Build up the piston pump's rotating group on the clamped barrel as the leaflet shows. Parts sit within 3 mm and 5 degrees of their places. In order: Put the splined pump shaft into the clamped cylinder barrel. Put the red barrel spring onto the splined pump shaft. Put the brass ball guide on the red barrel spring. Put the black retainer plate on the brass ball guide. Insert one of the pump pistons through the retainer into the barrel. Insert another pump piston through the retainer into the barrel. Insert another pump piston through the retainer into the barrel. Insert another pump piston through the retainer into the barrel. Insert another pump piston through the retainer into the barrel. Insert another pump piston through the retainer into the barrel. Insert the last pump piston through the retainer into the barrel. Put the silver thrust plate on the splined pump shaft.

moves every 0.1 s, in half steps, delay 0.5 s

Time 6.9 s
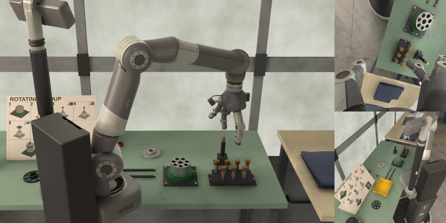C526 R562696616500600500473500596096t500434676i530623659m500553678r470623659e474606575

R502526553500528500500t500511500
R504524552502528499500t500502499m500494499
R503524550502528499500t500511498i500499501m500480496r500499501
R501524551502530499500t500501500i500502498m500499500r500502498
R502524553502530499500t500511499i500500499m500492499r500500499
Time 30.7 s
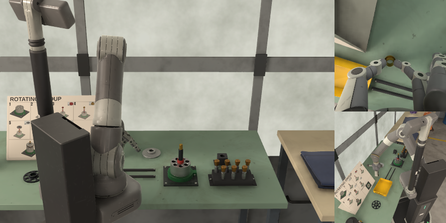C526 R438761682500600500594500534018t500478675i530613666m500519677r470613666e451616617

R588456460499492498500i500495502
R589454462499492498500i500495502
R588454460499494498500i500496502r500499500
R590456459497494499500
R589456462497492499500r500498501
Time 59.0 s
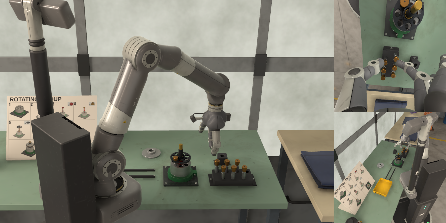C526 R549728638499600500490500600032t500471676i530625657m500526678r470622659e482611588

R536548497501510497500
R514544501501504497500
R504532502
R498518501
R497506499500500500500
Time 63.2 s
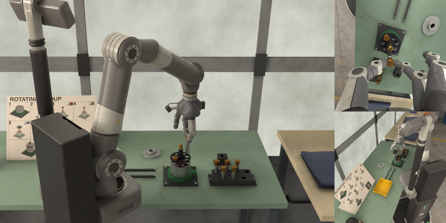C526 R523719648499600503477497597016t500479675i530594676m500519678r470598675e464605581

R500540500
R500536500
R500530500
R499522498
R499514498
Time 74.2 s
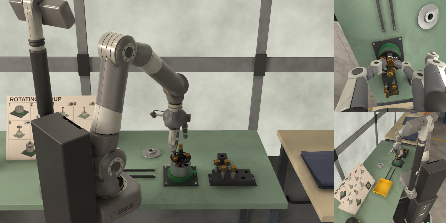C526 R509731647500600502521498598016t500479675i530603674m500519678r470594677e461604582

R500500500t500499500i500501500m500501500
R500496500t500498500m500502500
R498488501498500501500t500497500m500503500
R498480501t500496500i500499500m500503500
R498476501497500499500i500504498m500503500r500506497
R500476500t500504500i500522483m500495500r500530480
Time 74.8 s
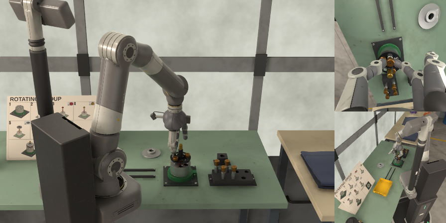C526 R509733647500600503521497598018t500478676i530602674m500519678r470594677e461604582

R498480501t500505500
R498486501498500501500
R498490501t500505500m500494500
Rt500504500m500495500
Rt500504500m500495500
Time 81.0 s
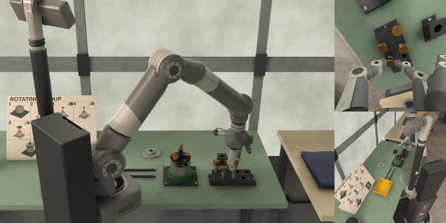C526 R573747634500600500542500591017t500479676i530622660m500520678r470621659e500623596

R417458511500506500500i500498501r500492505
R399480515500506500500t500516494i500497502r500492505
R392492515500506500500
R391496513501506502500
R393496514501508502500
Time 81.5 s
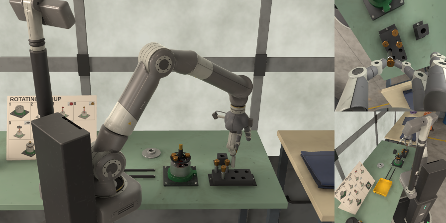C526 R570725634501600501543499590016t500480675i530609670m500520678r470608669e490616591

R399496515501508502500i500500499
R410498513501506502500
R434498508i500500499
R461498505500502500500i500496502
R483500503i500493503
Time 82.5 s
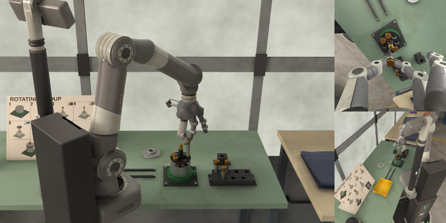C526 R523719641502600502552497585016t500480675i530602673m500519678r470598675e459604578

hold
R499510498502500499500
R498522497503500498500
R500534496
R501540497503500501500
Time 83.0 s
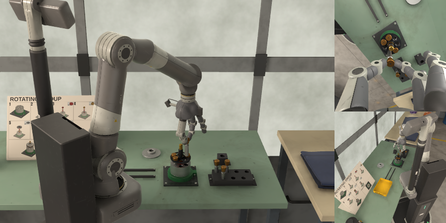C526 R522719642501600502552498585016t500480675i530595676m500519678r470598675e459604578

R500542500
R500538500
R497532499
R500522500
R499514498
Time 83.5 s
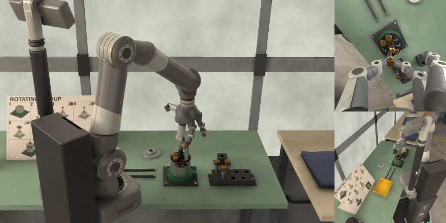C526 R522723641502600503552496585016t500480675i530595676m500519678r470598675e460604579

hold
hold
hold
R500506500t500508497m500486495
R500504500t500501500m500499500
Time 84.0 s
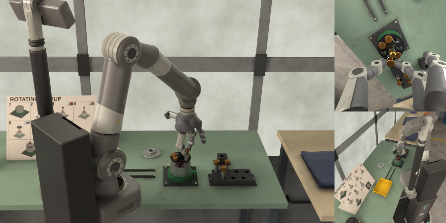C526 R522732641502600504552495585016t500480675i530595676m500519678r470598675e464605582

R500502500t500498500m500501500
R500498500t500497500m500502500
R500490500t500496500m500503500
R500480500497500499500
R500474500i500502499r500502499
R501476502497500502500t500504500i500530481m500496500r500526481
R501480502497500502500m500495500
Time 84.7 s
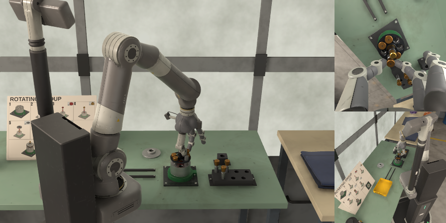C526 R522733641502600504552495585019t500479675i530595676m500521678r470598675e464605582

R502486503497500502500m500495500
R499490503497500502500t500504500m500495500r500509493
Rt500504500m500495500r500503498
R500500500t500504500m500495500
Rt500504500m500495500
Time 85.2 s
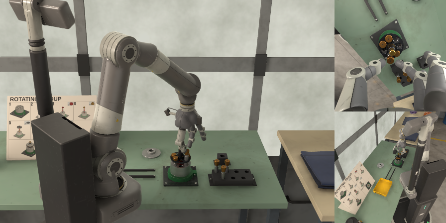C526 R522728641501600503552497585024t500476675i530602673m500524678r470603672e462605581

R500502500t500504500m500495500
R500504500t500504501m500495500
R500504500t500504501m500495500
R500506500t500504500m500495500
R500514500m500499500
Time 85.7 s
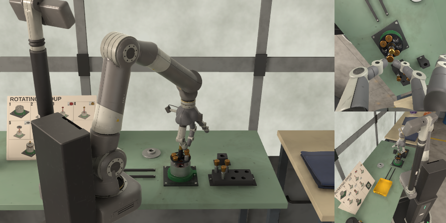C526 R522726642500600500552500585010t500482675i530623658m500516678r470625656e463605582

R500522500t500505498i500500499m500493497r500498502
R500530500t500511495i500497503m500484492r500493506
R499538498t500512495i500491507m500484493r500493506
R499546498t500516492i500491507m500477489r500492506
R499546498t500517492i500492506m500476488r500492506
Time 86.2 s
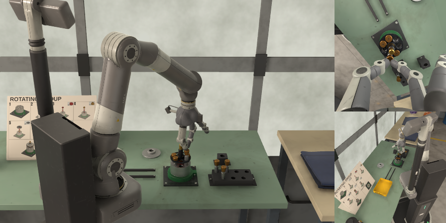C526 R522727642500600500552500585000t500487676i530624658m500509678r470625657e463605582

R499542498i500492505r500492506
R499536498i500492505r500492505
R499526498i500492505r500492505
Ri500492505r500492505
Ri500493504r500492505
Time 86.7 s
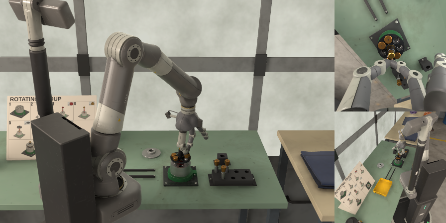C526 R522733642500600501552499585000t500488675i530616665m500506676r470618663e466606585

Ri500496502r500492505
R499516498m500478489r500494503
R499506498t500509495i500506496m500487493r500503498
R502492499t500494499i500515490m500506500r500515491
R509474499t500484501i500521485m500519502r500521486
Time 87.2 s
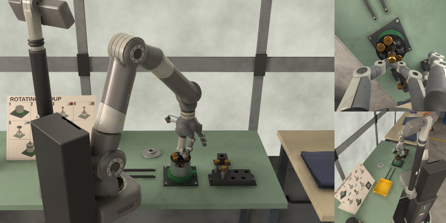C526 R522738642500600501552499585000t500489675i530604672m500506676r470606670e468607587

R520464502t500483501i500518487m500520502r500519486
R545480505t500487501i500513490r500513490
R572502510i500506495
R590518513
R597522513
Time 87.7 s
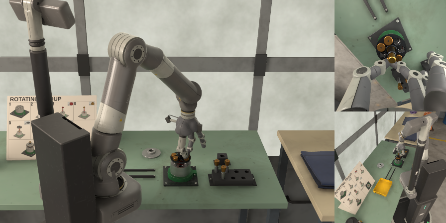C526 R522737642500600500552500585000t500488675i530603673m500506676r470601674e468607586

R593520511
R583522510
R556534508
R528546504
R510542501
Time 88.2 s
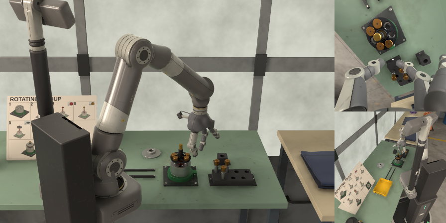C526 R537734643500600500552500585031t500472676i530624657m500526678r470625657e475609590

R500530500
R498516501
hold
hold
hold
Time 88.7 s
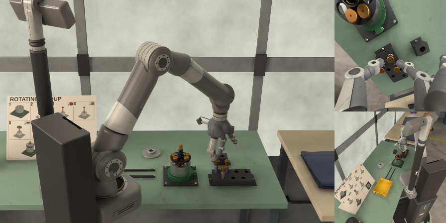C526 R555743646499600500552500585032t500472676i530625657m500527678r470624657e490618597

Rt500505500m500495500
R500502500
Rm500495500
R500504500t500505500m500495500
Rt500505500m500495500
R500502500m500495500
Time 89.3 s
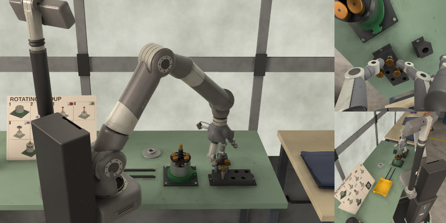C526 R555747646500600500552500585032t500472676i530625657m500527678r470624657e491619598

Rt500503499i500499501m500494498
R500498500t500509496i500496504m500485493r500497503
R500486500t500515494i500493506m500476489r500493506
R500470500t500516493i500492506m500475489r500491508
R496446500500502500500t500517493i500492506m500475489r500492507
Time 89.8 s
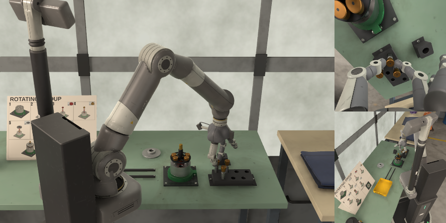C526 R555748646500600500552500585020t500477676i530625657m500521678r470624657e492619599

R486430504500506500500i500492506r500492506
R461430517499514498500i500492505r500493505
R435440528499524498500i500492505r500494504
R418446539502532499500i500492505r500494504
R411448538502536499500i500492505r500495503
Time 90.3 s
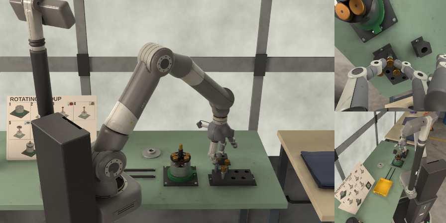C526 R555746646500600500552500585017t500479675i530620661m500519677r470620661e490618598

R407452529502536499500i500492505r500496502
R403460518502536499500i500491504r500497502
R406476499502534499500i500493503r500496502
R414490482502530499500
R438498479501522502500
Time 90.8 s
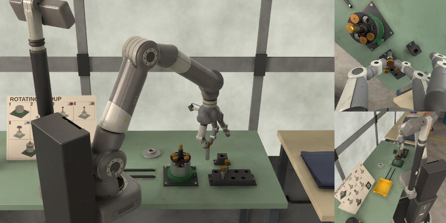C526 R543727652502600501566498575016t500479675i530607670m500519677r470609670e477611593

R461500486501512502500i500499501r500498501
R485500495r500497501
hold
R500500500498500501500
Rr500496501
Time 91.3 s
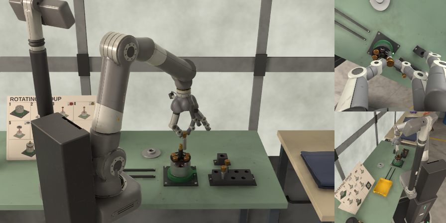C526 R517719654505600502587495549016t500479675i530596675m500519677r470602673e460605584

hold
hold
R502510499501500502500
R502522499499500503500
R502532499
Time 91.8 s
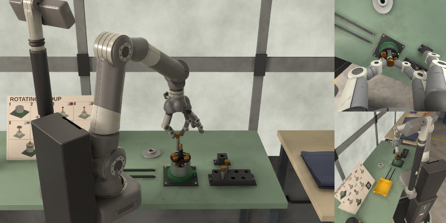C526 R512719653504600502589495544016t500479675i530595676m500519677r470598675e457604581

R500538500
R499542498
R500540500
R500532500
R500522500
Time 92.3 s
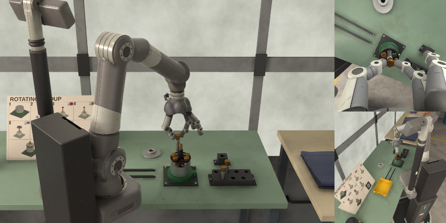C526 R512720653503600502589496545016t500479675i530595676m500519677r470594676e459604582

R499512498
hold
hold
Rt500512496m500480493
R500502500t500504499m500493498
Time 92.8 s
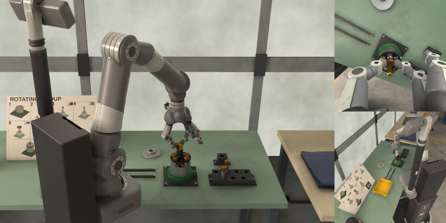C526 R513732653503600501589497545016t500479675i530595676m500519677r470594676e462606587

R500500500t500499500m500501500
R500498500t500498500m500502500
R500490500t500497500m500503500
R500480500499500503500t500497500
R501474502i500502499m500502500r500502499
R503476501t500503500i500530481m500496500r500530481
R502480499498500501500r500530481
R501484502498500504500m500495500
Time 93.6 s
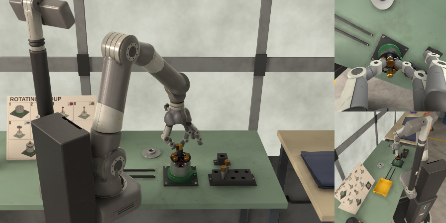C526 R512732652503600501590497544020t500478675i530595676m500521678r470594676e462606587

R501492502t500504500m500495500
R500498500t500504500m500495500
R500500500m500495500
Rt500504501m500495500
R500502500t500504501m500495500
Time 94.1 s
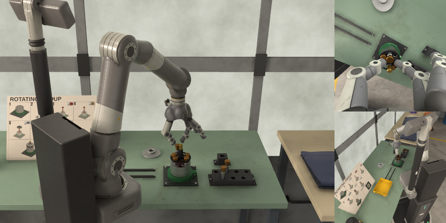C526 R513727653501600501590498544020t500477675i530616664m500520678r470616664e461605585

R500504500t500504500m500495500
R500506500t500505500m500495500
R500508500t500505500m500496500
R500514500t500505500
R499520498t500502499m500497499
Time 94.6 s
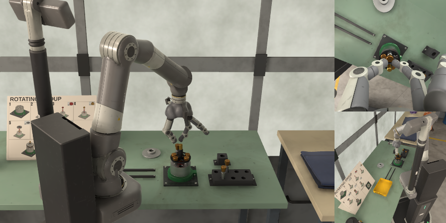C526 R513725653500600500590500544009t500482675i530624657m500514678r470624657e461605586

R500528500t500507497i500497503m500488495r500497503
R499538498t500503498i500493506m500494498r500493506
R499544498t500506497m500491497
R499542498t500512494i500494505m500483492r500492506
R499538498t500518492i500493505m500475487r500492506
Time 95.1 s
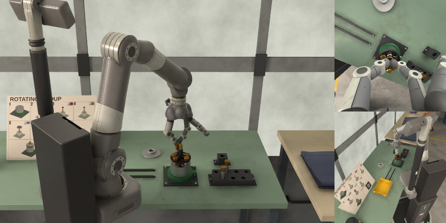C526 R513727653500600500590500545000t500487676i530624657m500508679r470624657e462605587

R499532498i500492506r500492506
R499522498i500492506r500492505
Ri500492505r500492505
Ri500495503r500492505
Rr500492505
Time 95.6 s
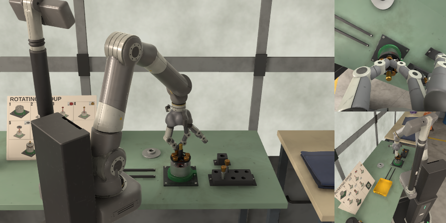C526 R513735653500600500590500545000t500488676i530618663m500506677r470617663e465607590

R499516498t500517492i500498501m500477488r500493504
R499506498t500509495i500503498m500487493r500502499
R499492498t500495499i500513491m500506499r500514491
R504462500t500484500i500515490m500520501r500516490
R512432504500502500500t500484501i500513490m500520502r500516489
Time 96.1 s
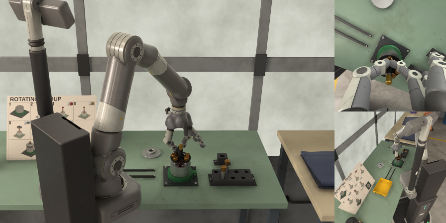C526 R513738653500600501590499545000t500488675i530606671m500505676r470606671e466607591

R530428514500506500500i500508493r500513490
R554440528500510500500r500509492
R574464537498514501500
R588486540498516501500i500505496
R596506530500518500500r500504496
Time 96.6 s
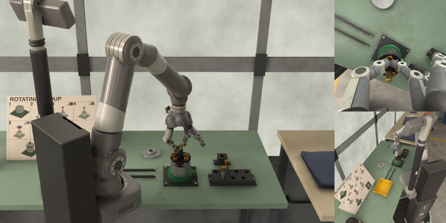C526 R513734653500600500590500544003t500484675i530616665m500511676r470611668e465607589

R599516516500518500500i500505496r500503497
R594528492502518499500i500502498
R589536473501520497500
R579542456501520497500i500501499r500503497
R574546448502518499500
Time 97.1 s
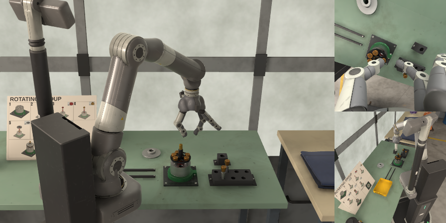C526 R529721660500600500594500535031t500472676i530621661m500526678r470621660e470609594

R565548446502514499500r500503497
R558546450502514499500r500503497
R538550467501510497500r500503497
R520552483499504498500r500506494
R506544494
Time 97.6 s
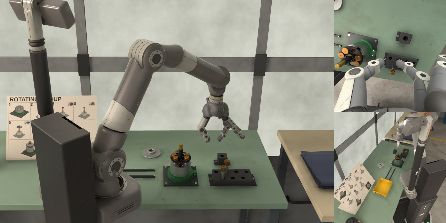C526 R554729657500600499598500517031t500472676i530623659m500526678r470620661e484617602

R502532499
R499516498502500499500
R497504499
hold
hold
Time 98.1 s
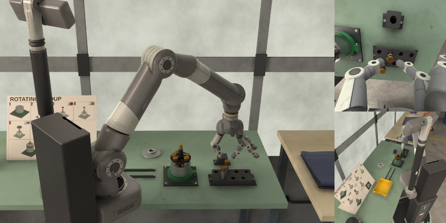C526 R567742646500600500600500507031t500472676i530623658m500526678r470618663e494622603

R500502500t500505500i500501499m500496500
R500502500m500495500
R500502500t500505500m500495500
R500502500t500505500m500495500
R500504500t500505500i500502498m500495500
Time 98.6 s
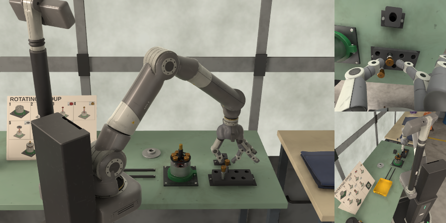C526 R567747646500600500600500507031t500472676i530623658m500526678r470619662e495624604

Rt500501500m500499500
Rt500506498i500501499m500490496r500504496
R500498500t500512495i500497502m500480492r500501499
R500486500t500517493i500494505m500474488r500497503
R500470500i500492506r500495504
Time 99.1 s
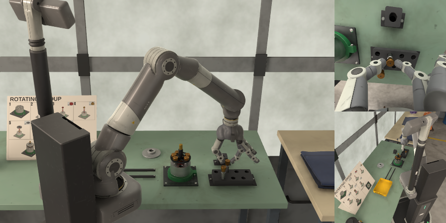C526 R567747646500600500600500507020t500477676i530623659m500521678r470619662e496624604

R497442499t500517493i500494505m500474489r500494504
R489420497i500495503r500494504
R463418493i500498501r500495504
R438428487499502498500i500498501r500493504
R416444481499504498500i500494503
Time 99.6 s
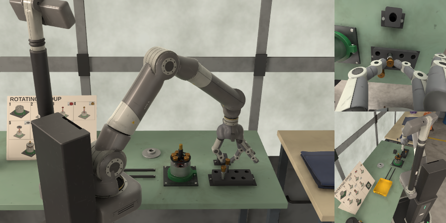C526 R567746646500600500600500507017t500479676i530615665m500519678r470616665e495623604

R403456480
R399464477498504501500i500494503r500495502
R400466479498504501500i500494503r500495503
R399466480500504500500i500494503r500494503
R400468482499504498500
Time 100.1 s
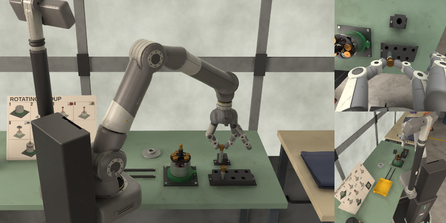C526 R557726644501600501600499506016t500479675i530608670m500519678r470606671e484615597

R410482492i500495502
R428500502498502501500r500498501
R456516506
R480522503
R496514500
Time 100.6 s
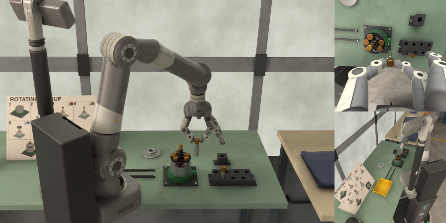C526 R530717638503600501600497502016t500479675i530599675m500519678r470599675e462605582

hold
R500500500
hold
hold
R500510500
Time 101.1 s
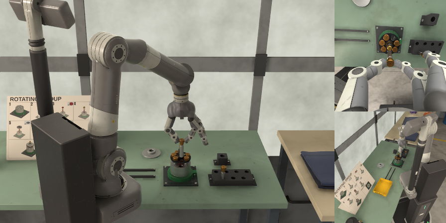C526 R516718638503600500600497501016t500479675i530595676m500519678r470596676e454603575

R499522498
R499534498
R500540500
R500540500
R500538500
R500532500
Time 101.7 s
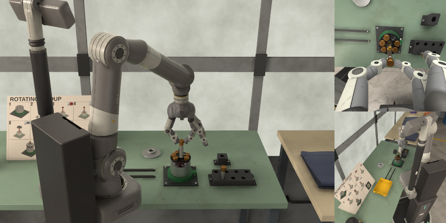C526 R516719639503600500600497501016t500479675i530595676m500519678r470596676e455603575

R499524498
R499514498
hold
hold
hold
